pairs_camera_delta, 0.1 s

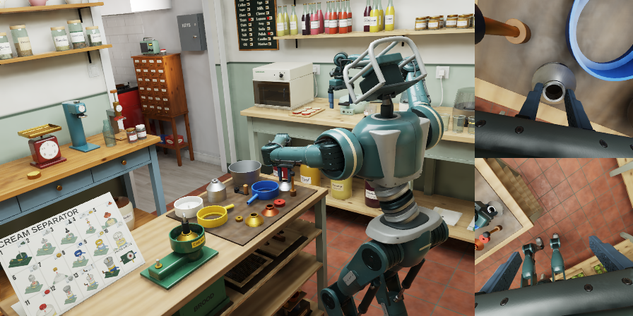R 497 -261 1924, 10 93 35, 87 -25 43, 110. L 237 106 2000, 10 93 35, -87 -9 48, 37. Base. Camera 870, -10 -93 -35

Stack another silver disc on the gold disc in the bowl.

L: position x=-1 y=-12 z=-4 grip=-9 | base forward=+0 left=+0 turn_left=+0.0
